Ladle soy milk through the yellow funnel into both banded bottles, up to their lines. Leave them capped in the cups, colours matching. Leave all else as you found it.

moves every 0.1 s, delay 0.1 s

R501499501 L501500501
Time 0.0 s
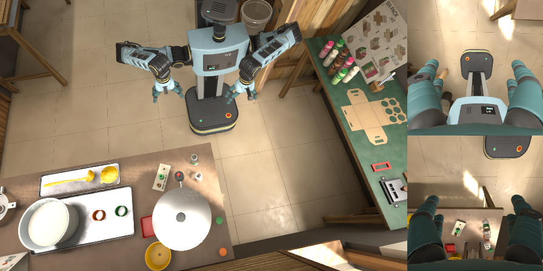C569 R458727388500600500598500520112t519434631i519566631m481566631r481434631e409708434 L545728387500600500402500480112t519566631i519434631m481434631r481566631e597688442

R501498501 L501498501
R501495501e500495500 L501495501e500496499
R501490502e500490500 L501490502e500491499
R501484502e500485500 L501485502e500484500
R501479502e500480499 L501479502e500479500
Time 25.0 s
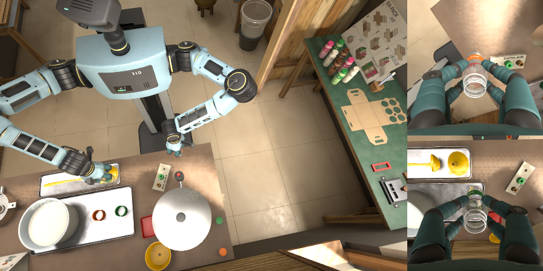C569 R391730291500600501598500518018t519483630i519518631m481517631r481482631e326651324 L466748327500600500467500406018t519517631i519482631m481482631r481517631e528655352

B517433500
B517434500
B516436500
B515438500
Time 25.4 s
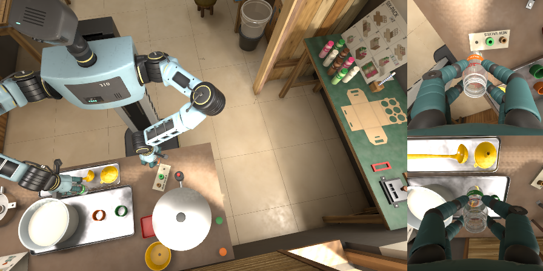C569 R363730278500600501598500518018t519483630i519518631m481517631r481482631e299651312 L438748315500600500467500406018t519517631i519482631m481482631r481517631e500655339

B515441500
B514445500
B512450500
B511455500
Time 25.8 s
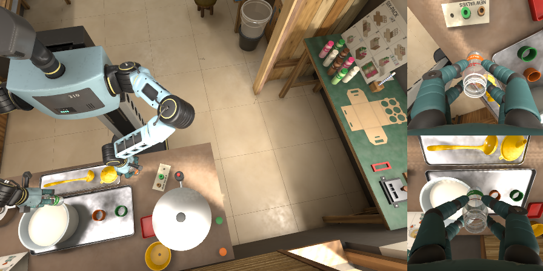C569 R339730267500600501598500518018t519483630i519518631m481517631r481482631e275651301 L414748304500600500467500406018t519517631i519482631m481482631r481517631e476655328

B510460500
B509467500
B507474500
B505480500
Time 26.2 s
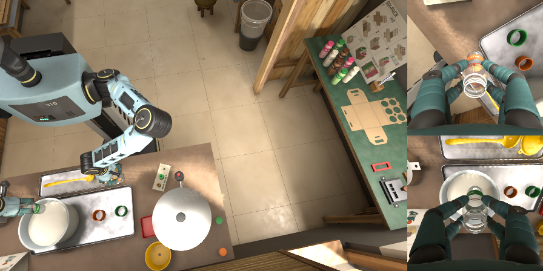C569 R322730259500600501598500518018t519483630i519518631m481517631r481482631e258651293 L397748296500600500467500406018t519517631i519482631m481482631r481517631e460655321

B503487500
hold
hold
hold
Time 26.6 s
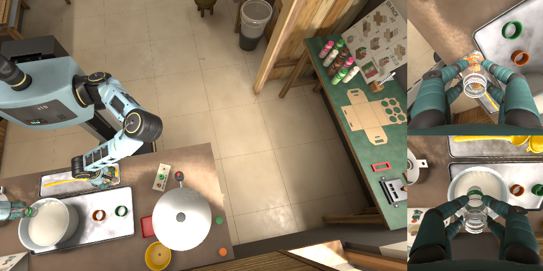C569 R317730257500600501598500518018t519483630i519518631m481517631r481482631e253651290 L392748293500600500467500406018t519517631i519482631m481482631r481517631e454655318

hold
hold
hold
hold
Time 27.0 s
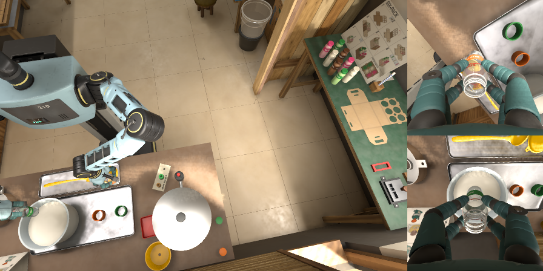C569 R318730257500600501598500518018t519483630i519518631m481517631r481482631e253651290 L393748293500600500467500406018t519517631i519482631m481482631r481517631e454655318

hold
hold
R505501503500498500500
R512503505500496500500
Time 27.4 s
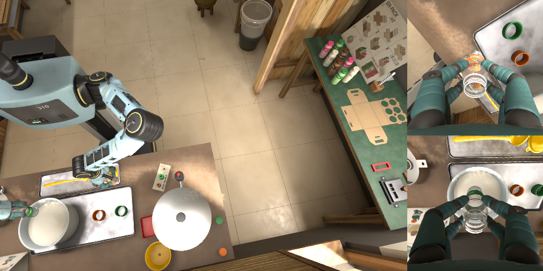C569 R317730257500600501598500518018t519483630i519518631m481517631r481482631e253651290 L392748293500600500467500406018t519517631i519482631m481482631r481517631e454655318

R526506509500491500500
R541510513500486500500
R555514517500482500500
R564516518500481500500 Lt499489496i501519492m501519492r501480491
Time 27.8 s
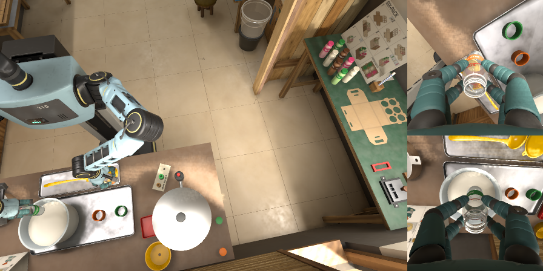C569 R324732259500600501596500526018t519483630i519518631m481517631r481482631e258651287 L392748293500600500467500406018t519517631i519482631m481482631r481517631e454655318

R568518514500483499500 Li501519492m501519492r501480491
R570518509500485499500 Li501519492m501519492r501480491
R571518504500488499500t500509497i501481492m501481492r501521491e569515484 Li501519492m501519492r501480491
R572519500499490499500e570517490 Li501519492m501519492r501480491
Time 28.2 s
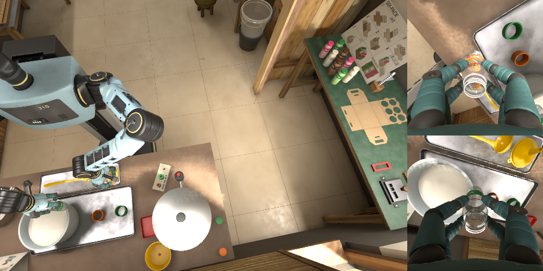C569 R346738263499600501589501545018t519483630i519518631m481517631r481482631e278653278 L392748293500600500467500406018t519517631i519482631m481482631r481517631e454655318

R571521498499490499500 Li501519492m501519492r501480491
R570524497499489498500 Li501519492m501519492r501480491
R567529496499485498500 Li501519492m501519492r501480491
R564534495499482498500 Li501519492m501519492r501480491
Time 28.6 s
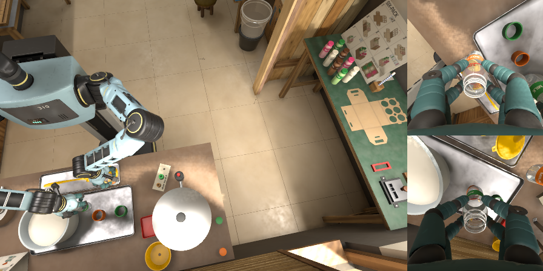C569 R370745263498600501583501556018t519483630i519517631m481517631r481482631e301660276 L393748293500600500467500406018t519517631i519482631m481482631r481517631e454655318

R558535494499481499500 Li501519492m501519492r501480491
R551533495499482499500 Li501519492m501519492r501480491
R537525496499486499500 Li501519492m501519492r501480491
R524517498499491498500 Li501519492m501519492r501480491
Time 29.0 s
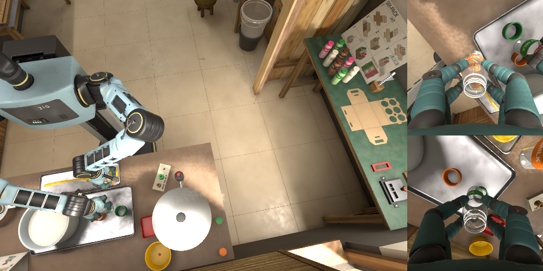C569 R391756261498600501570500572018t519483630i519517631m481517631r481482631e322674281 L393748293500600500467500406018t519517631i519482631m481482631r481517631e454655318

R511508498498495498500 Li501519492m501519492r501480491
R504503499 Li501519492m501519492r501480491
Li501519492m501519492r501480491
hold
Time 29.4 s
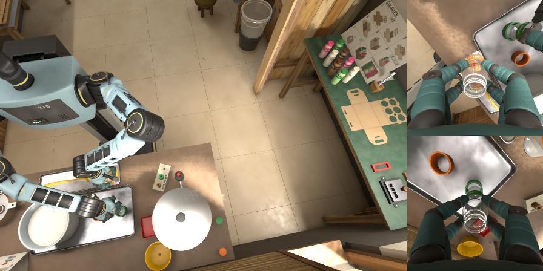C569 R397761260500600500563500577018t519483630i519517631m481517631r481482631e329680285 L393748293500600500467500406018t519517631i519482631m481482631r481517631e454655318

hold
R498501500
R498504500500500500500
R497509499
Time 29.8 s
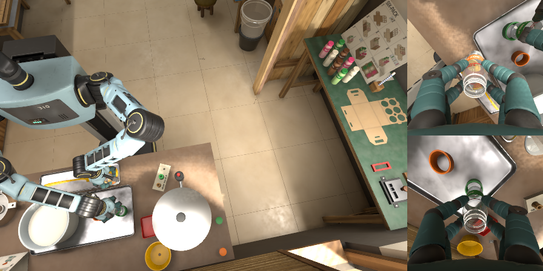C569 R397761260500600500563500577018t519483630i519517631m481517631r481482631e329680285 L393748293500600500467500406018t519517631i519482631m481482631r481517631e454655318

R498515499
R498520499
R498523500
R498523500e506523508
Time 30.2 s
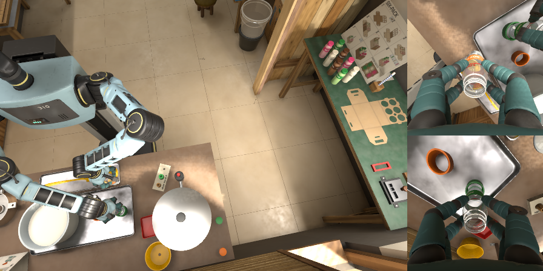C569 R397765259500600500563500577018t519483630i519517631m481517631r481482631e330683287 L393748293500600500467500406018t519517631i519482631m481482631r481517631e454655318

R499522501t499509497i501481492m501481492r501521491
R499517501
R498511501
hold
